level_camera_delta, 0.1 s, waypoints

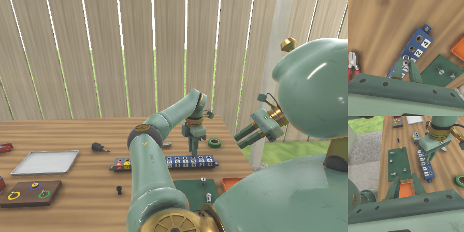R 217 370 614, -78 63 -1, -7 -7 99, 32. L 75 483 729, 0 100 0, 39 -1 -92, 16. Camera 1370, 0 41 91, 100 0 0

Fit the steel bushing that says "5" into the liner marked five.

R499500501 L500507500500481500490
